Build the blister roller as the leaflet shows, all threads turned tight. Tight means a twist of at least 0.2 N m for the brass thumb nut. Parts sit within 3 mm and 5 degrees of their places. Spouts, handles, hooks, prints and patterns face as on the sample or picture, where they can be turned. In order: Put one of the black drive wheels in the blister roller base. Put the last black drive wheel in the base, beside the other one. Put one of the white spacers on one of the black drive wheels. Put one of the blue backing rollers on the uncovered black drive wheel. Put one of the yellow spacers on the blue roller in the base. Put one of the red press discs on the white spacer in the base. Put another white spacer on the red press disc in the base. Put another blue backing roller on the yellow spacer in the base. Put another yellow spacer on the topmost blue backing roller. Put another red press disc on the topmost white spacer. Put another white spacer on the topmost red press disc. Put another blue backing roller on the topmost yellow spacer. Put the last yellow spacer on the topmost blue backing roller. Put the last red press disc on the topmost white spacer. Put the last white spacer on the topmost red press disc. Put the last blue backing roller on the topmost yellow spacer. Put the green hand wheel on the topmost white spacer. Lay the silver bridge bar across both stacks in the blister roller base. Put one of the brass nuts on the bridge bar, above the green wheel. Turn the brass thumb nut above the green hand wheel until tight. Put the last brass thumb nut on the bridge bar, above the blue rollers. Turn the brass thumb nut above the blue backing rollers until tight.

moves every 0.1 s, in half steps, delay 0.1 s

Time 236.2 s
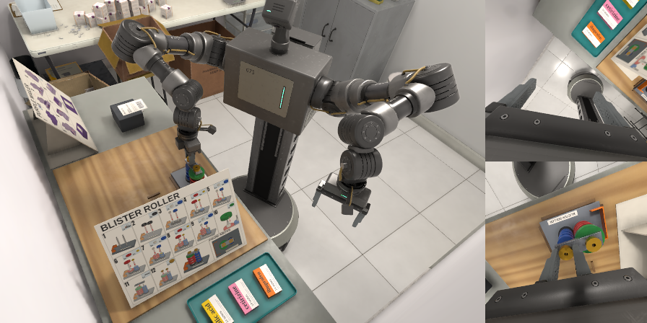C548 R471740458500600500539500408026e427640489 L582698378500600500414500550110e628616420

R500500500500614500500
R500500500500614500500e499504498
R500500500500614500500
R500500500500614500500
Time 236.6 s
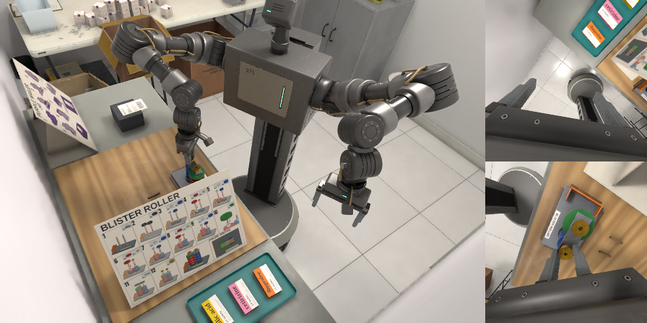C548 R471740459500600500473500404026e426641490 L582698378500600500413500550110e628616420

R500500500501614502500
R500500500501616502500
R500500500500616500500e500502500
R500500500500614500500
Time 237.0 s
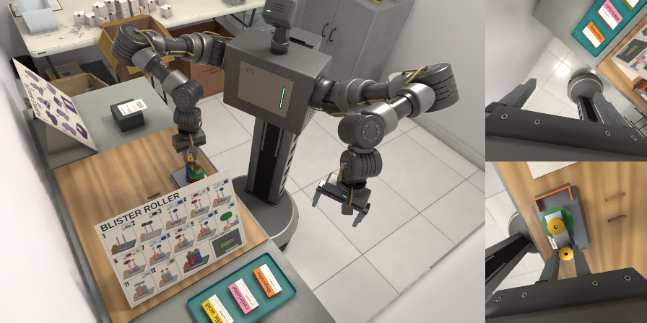C548 R471740459500600500408500461026e425643489 L582698378500600500413500550110e628616420

R500500500500612500500
R500500500500614500500
R500500500500614500500e499506498
R500500500500614500500
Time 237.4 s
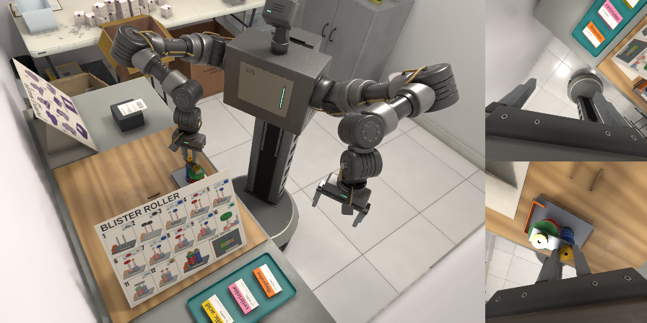C548 R471740459500600500407500537026e425644489 L582698378500600500413500550110e628616420

R500500500500614500500
R500500500500616500500e499506498
R500500500500614500500
R500500500500614500500
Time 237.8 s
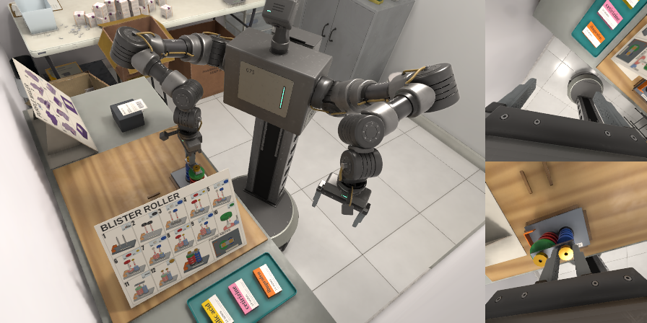C548 R471740459500600500452500588026e424645489 L582698378500600500413500550110e628616420

R500500500500614500500
R500500500500614500500e500504500
R500500500500614500500
R500500500500614500500
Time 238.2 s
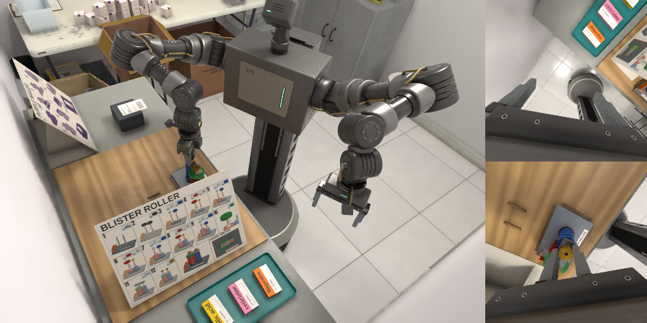C548 R471740458500600500527500596026e423646489 L582698378500600500413500550110e628616420

R500500500500614500500e499506498
R500500500500616500500
R500500500500614500500
R500500500500614500500e497504499
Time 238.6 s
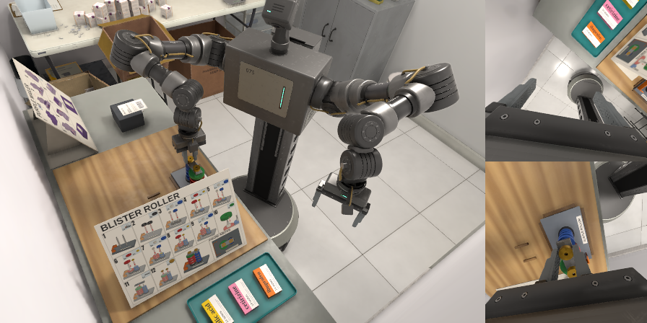C548 R471740458500600500587500549025e423648489 L582698378500600500413500550110e628616420

R500500500500590500500
R500500500500548500500
hold
hold
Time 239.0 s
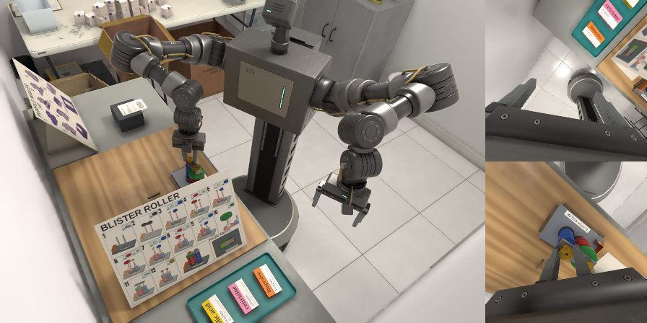C548 R471740458500600500600500491025e423648489 L582698378500600500413500550110e628616420

hold
R500500500500500500510
hold
hold
hold
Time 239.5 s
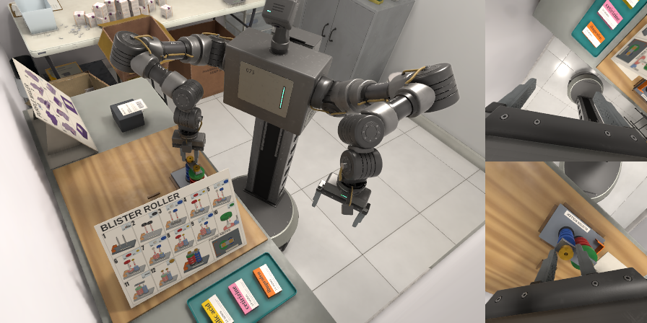C548 R471740458500600500600500490035e423648489 L582698378500600500413500550110e628616420

R501500502500476500500
R501500502500436500500
R500500500500402500500e503494501
R500500500500388500500
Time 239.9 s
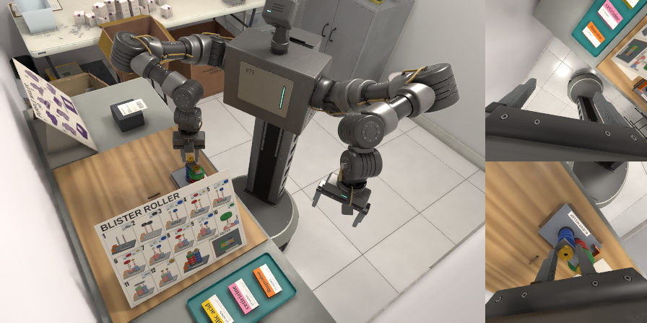C548 R471740458500600500599500517035e423648489 L582698378500600500413500550110e628616420

R500500500500384500500
R500500500500384500500e503492501
R498500501500386500500
R498500501500386500500
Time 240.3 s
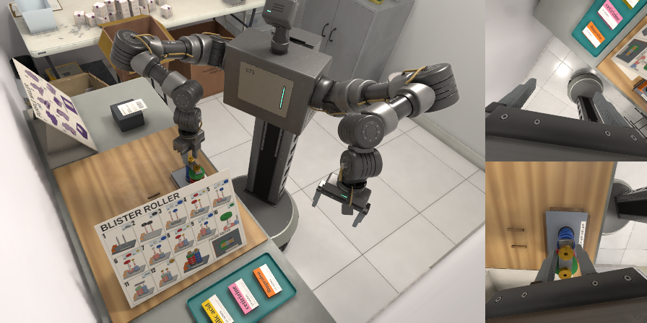C548 R471740458500600500565500576035e423647489 L582698378500600500413500550110e628616420

R501500502500386500500e504492499
R500500500500386500500
R500500500500386500500
R500500500500386500500
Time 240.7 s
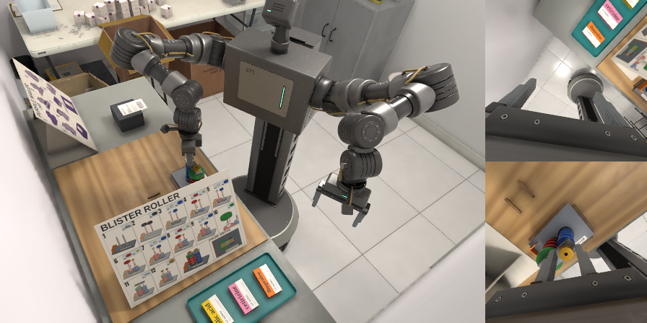C548 R471740458500600500492500600035e424646489 L582698378500600500414500550110e628616420

R500500500500386500500e506490501
R500498500500384500500
R500498500500386500500
R500500500500386500500
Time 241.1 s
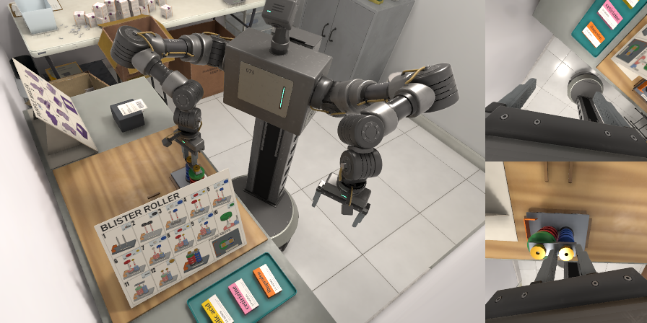C548 R471740458500600500424500565035e425644489 L582698378500600500414500550110e628617420

R500500500499386498500e501494502
R500500500499386498500
R498500501500384500500
R500500500500384500500e507488500
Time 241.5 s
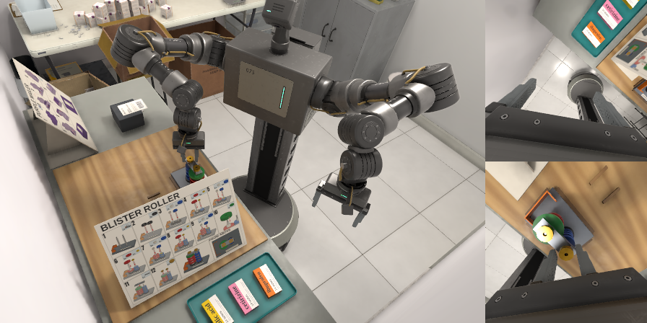C548 R471740458500600500401500483035e425643489 L582698378500600500413500550110e628616420

R500500500500386500500
R500498500500388500500
R501500502499386498500
R500500500499386498500
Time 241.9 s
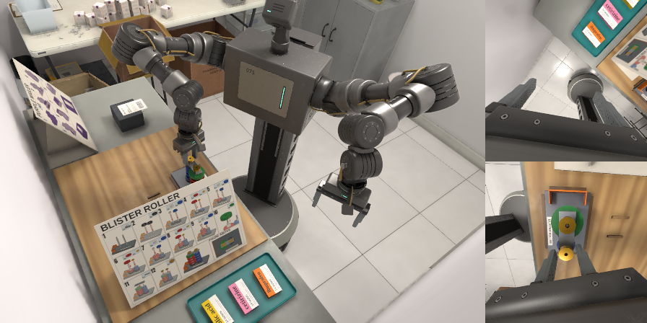C548 R471740458500600500443500418035e426642489 L582698378500600500413500550110e628616420

R500500500500386500500e507488500
R500500500500386500500
R500500500500386500500
R501500502500386500500
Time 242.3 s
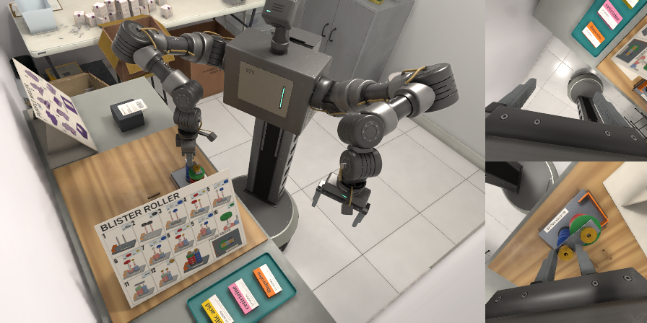C548 R471740458500600500517500402035e427640489 L582698378500600500414500550110e628616420

R498500501500410500500
R498500501500450500500
hold
hold
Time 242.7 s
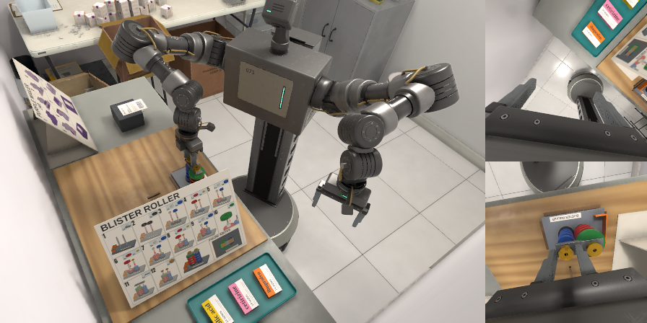C548 R471740458500600500563500423035e427640489 L582698378500600500414500550110e628616420

R502500499500500500464
hold
hold
hold
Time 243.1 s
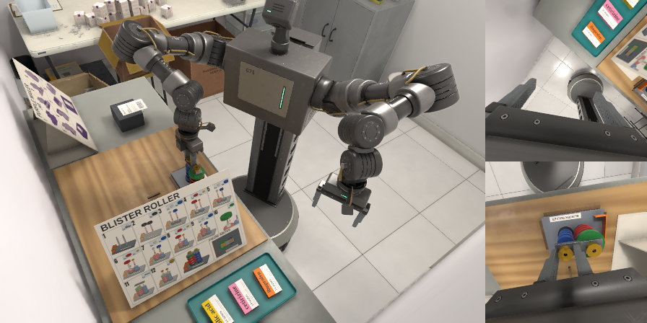C548 R471740458500600500564500423026e427640489 L582698378500600500413500550110e628616420

R500498500
hold
R500498500500524500500e501494502
R500498500500566500500
R500498500500600500500
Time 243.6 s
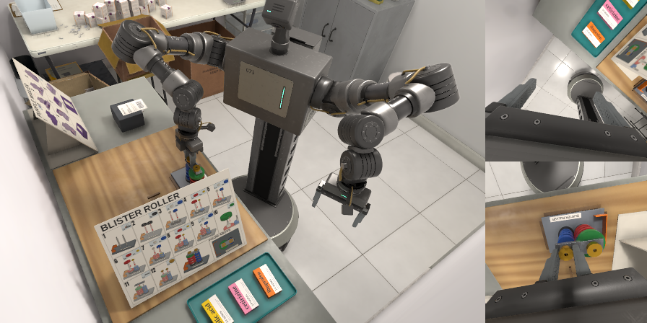C548 R471740458500600500560500420025e427640489 L582698378500600500413500550110e628616420

R500500500500612500500
R500500500500614500500e497504499
R500500500500614500500
R500500500500614500500
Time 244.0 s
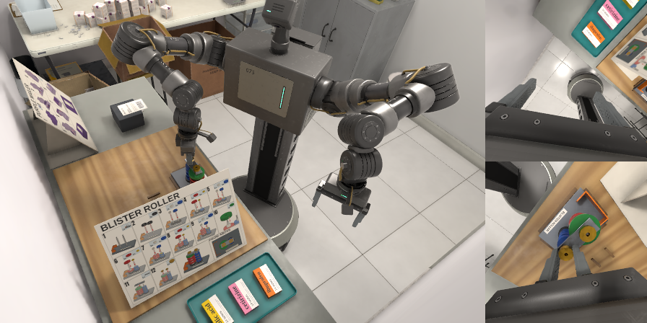C548 R471740458500600500502500400025e426641489 L582698378500600500413500550110e628616420

R500500500500614500500
R500500500500612500500e500502500
R500500500500614500500
R500500500500614500500
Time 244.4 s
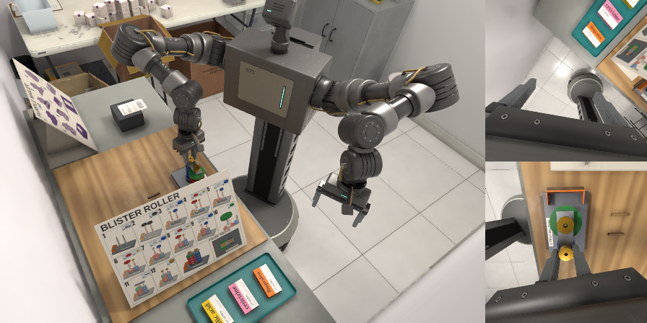C548 R471740459500600500424500435025e425642489 L582698378500600500413500550110e628616420

R500500500500616500500
R500500500500614500500
R500500500500614500500e502502499
R500500500500612500500
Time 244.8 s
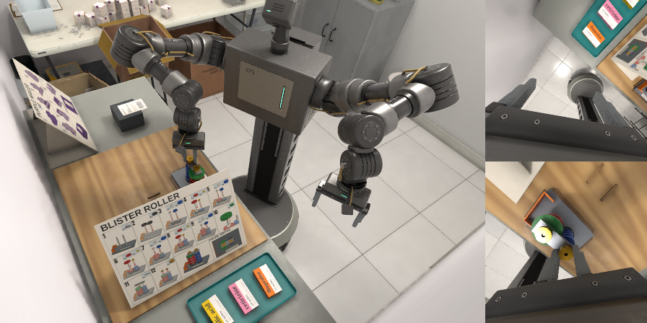C548 R471740459500600500400500499025e424644489 L582698378500600500413500550110e628616420

R500500500500614500500
R500500500500614500500
R500500500502614499500
R500500500502614499500e500500500
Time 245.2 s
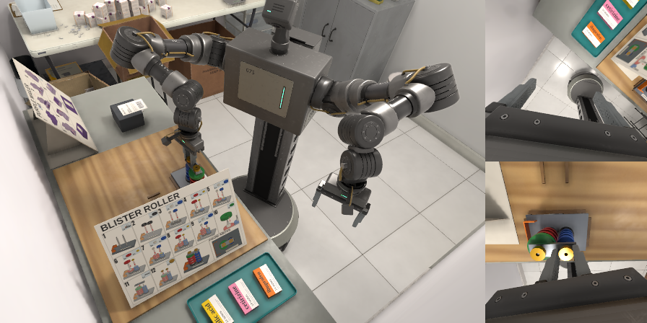C548 R471740459500600500435500576025e424645489 L582698378500600500413500550110e628616420

R500500500500614500500
R500500500501614502500
R500500500500614500500
R500500500500614500500
